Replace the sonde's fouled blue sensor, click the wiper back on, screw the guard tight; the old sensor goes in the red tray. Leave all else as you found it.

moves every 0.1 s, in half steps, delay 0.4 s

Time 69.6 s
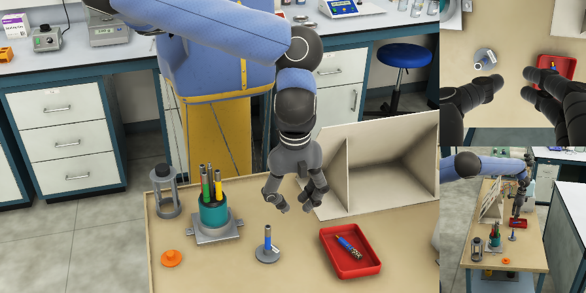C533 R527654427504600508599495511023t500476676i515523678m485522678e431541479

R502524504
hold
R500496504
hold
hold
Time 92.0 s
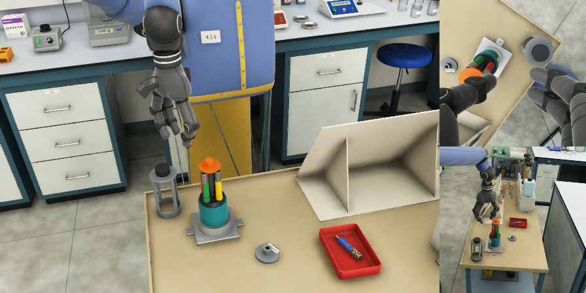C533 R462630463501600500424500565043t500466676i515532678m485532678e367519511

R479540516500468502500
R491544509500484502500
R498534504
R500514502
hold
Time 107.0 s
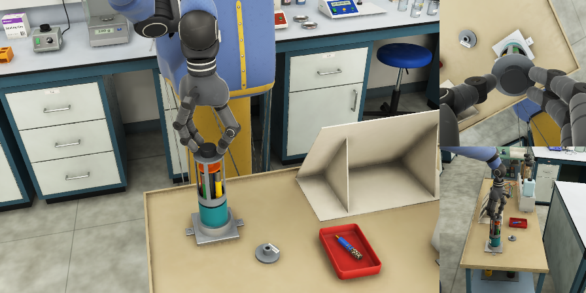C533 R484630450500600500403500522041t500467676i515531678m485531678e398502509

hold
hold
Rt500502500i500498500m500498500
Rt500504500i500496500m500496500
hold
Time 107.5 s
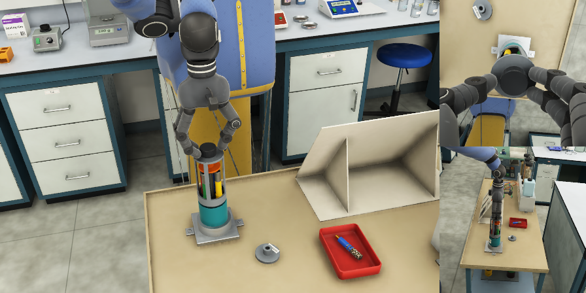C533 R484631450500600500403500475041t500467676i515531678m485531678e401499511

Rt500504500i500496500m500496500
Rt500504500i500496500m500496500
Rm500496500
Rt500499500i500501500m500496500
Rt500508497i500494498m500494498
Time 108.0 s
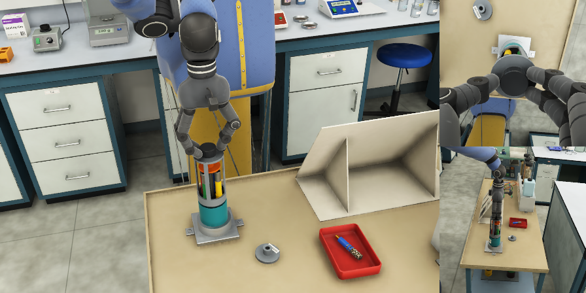C533 R484630450500600500403500475033t500471676i515527678m485527678e401499511

Rt500520493i500485495m500486495
Rt500524491i500481494m500483494
R502496504500504500500t500520493i500485495m500485495
R502496502500536500500t500520492i500484495m500484495e487522485
R502496502500576500500t500522491i500482494m500482494
R500496500500596500500t500525490i500480493m500480493
R500496502500600500500t500528488i500477492m500478492
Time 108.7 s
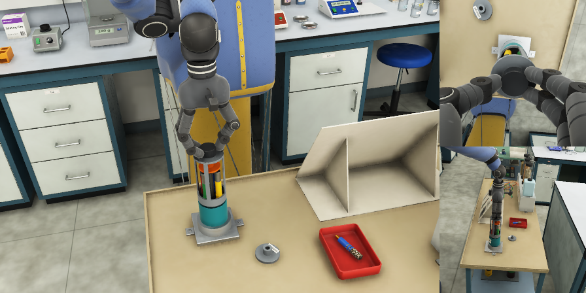C533 R484631450500600500402500479027t500475676i515525677m485524677e401499511

R500496502498600500500i500478492e484526481
R500496502500598500500
R500496502500598500500
R500496502500598500500e489526483
R500496502500600500500
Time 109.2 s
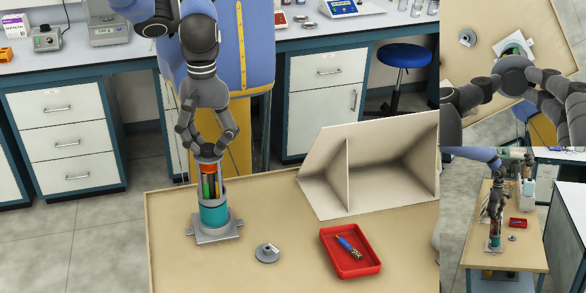C533 R484631450500600500416500555026t500475676i515524677m485523677e395507506

R500496502500598500500e489524485
R498496504500600500500
R498496504500600500500
R498496504500598500500e489524487
R500496504500598500500
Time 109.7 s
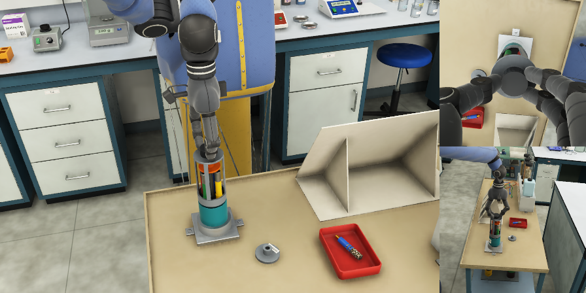C533 R484631449500600500492500600026t500475676i515524677m485523677e391513502

R501496506500598500500e493522487
R501496506500598500500
R501496506500598500500e493522489
R501496506500598500500
R501496506500598500500e493522489
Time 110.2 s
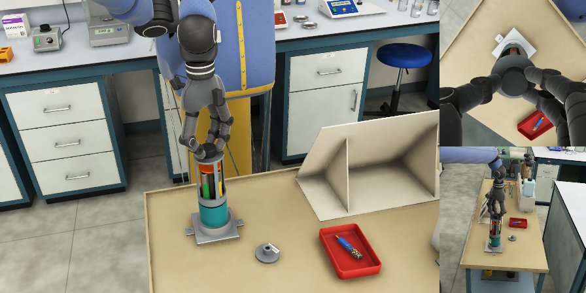C533 R483631449500600500575500566026t500475676i515524677m485523677e388519499

R502496506500598500500
R502496506500598500500e495520488
R502496506500600500500
R502496506500600500500e495520490
R504496504500598498500
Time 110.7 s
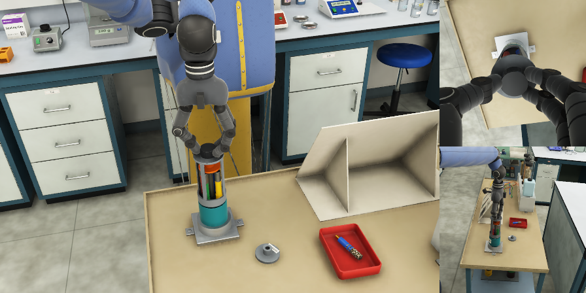C533 R483631450500600500598500481026t500475676i515524677m485524677e386525496

R504496504500596498500e495520490
R502496504500570500500
R502494504500530500500
R502494502500506500500
hold
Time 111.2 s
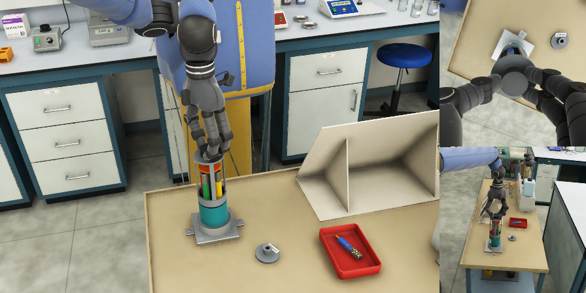C533 R483631450500600500545500410026t500475676i515524677m485524678e385529494

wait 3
R502492504
hold
hold
Rt500519493i500485495m500485495
Rt500504499i500496499m500496499
Rt500499500i500501500m500501500
Rt500498500i500502500m500502500
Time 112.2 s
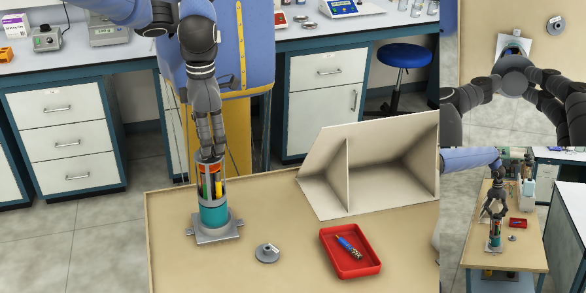C533 R483631450500600500532500405027t500475676i515525677m485524678e385530494

Rt500497500i500503500m500503500
R502496502t500497500i500503500m500503500
Rm500503499
Rm500503500
Rt500498500i500502500
Rt500498500m500502500
R502496504500494500500e500494502
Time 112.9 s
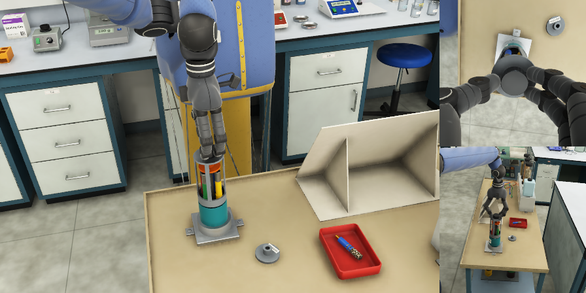C533 R483630450500600500532500405035t500470676i515529678m485528678e385529494

R500490504500472500500t500499500m500501500e503480510
R500486504500448500500e503478512
R500490502500424500500e503484510
R500496500500410500500e505486508
R500498500500402500500
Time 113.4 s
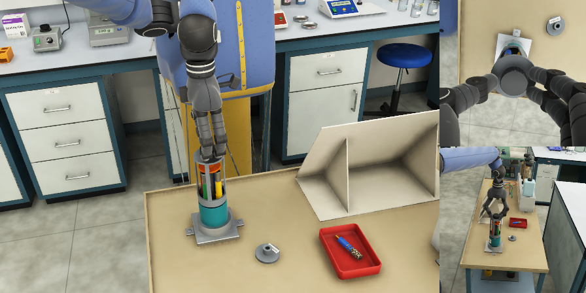C533 R483631450500600500536500407040t500468676i515531678m485531678e386527495

R502496502498402500500
R502496502498402500500e507484507
R502498502500402502500
R502496502500402502500e511482509
R502498500500402500500
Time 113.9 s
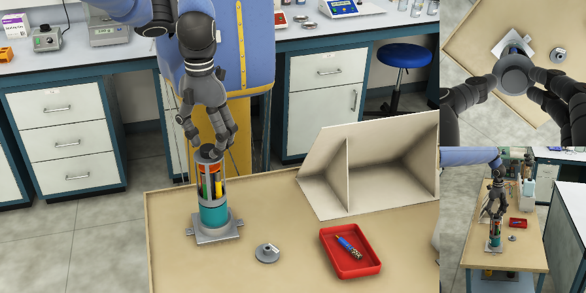C533 R483629450500600500591500458041t500468676i515531678m485531678e387523497

R500496502500402500500e507482509
R502496502498402500500
R504496502498402500500e511480511
R504498502500402500500
R502496502500402500500
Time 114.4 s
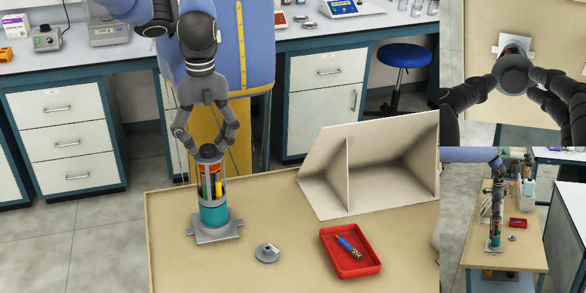C533 R483629450500600501589500546041t500468676i515531678m485531678e389517500

R502496502500402500500e511480511
R502498504498402500500
R504496504498402500500e515478513
R502498504500404500500
R502498504500404500500
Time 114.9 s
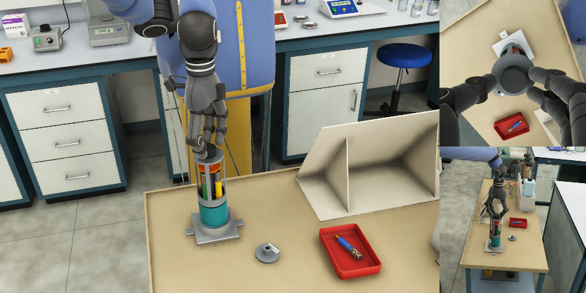C533 R483629449500600500517500598041t500468676i515531678m485531678e392511504

R502498504500402500500e517478513
R502496504498400500500
R504498506498400500500
R502502504500398500500e521480514
R502504504500396500500
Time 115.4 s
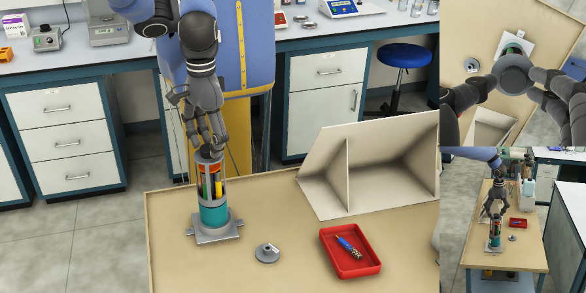C533 R484629450500600500433500574041t500468676i515531678m485531678e397505508

R502502504500410500500
R500500504500448500500
hold
R500498502
hold
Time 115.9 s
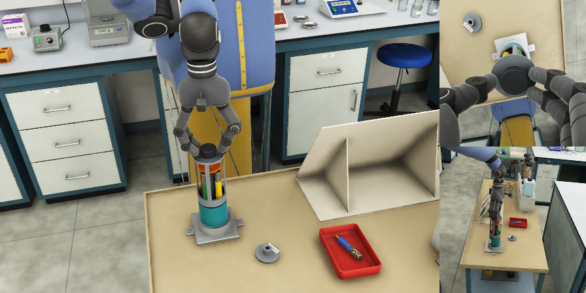C533 R484630450500600500401500489041t500468676i515531678m485531678e402498512

hold
hold
R502498504
R502500504
hold
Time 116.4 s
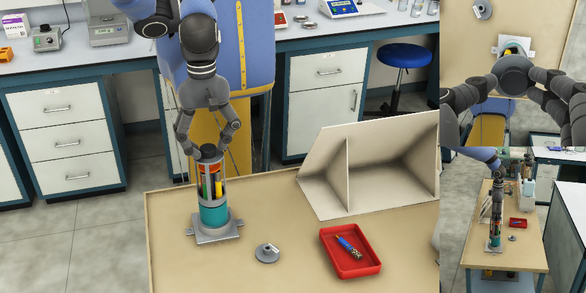C533 R484631450500600500403500475041t500468676i515531678m485531678e402498512

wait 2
Rt500504500i500495500m500495500
hold
Rt500504500i500495500
Rt500504500i500495500m500495500
Rt500504500i500501500m500495500
Rt500499500i500501500
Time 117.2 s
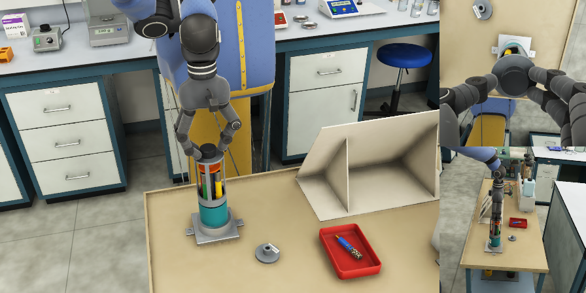C533 R484631450500600500403500475037t500469676i515529678m485529678e402498512

Rt500507498i500493498m500495498
Rt500517493i500484495m500487495
R502498502498512500500t500518493m500487495
R502496502498548500500t500520493i500484495m500485495e480526480
R502496502500582500500t500520493i500484495m500485495
R502496500500598500500t500523491i500481494m500483494
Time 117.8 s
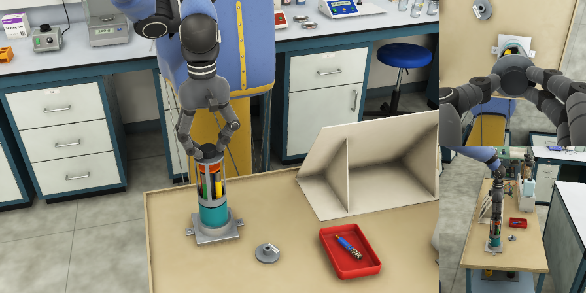C533 R484631450500600500403500475028t500474676i515526678m485524678e402498512

R500496500500600500500t500527488i500478492m500479492e482528479
R500496502500598500500t500528488i500477492m500478492
R500496502500598500500
R500496502500600500500e483528483
R498496502500600500500
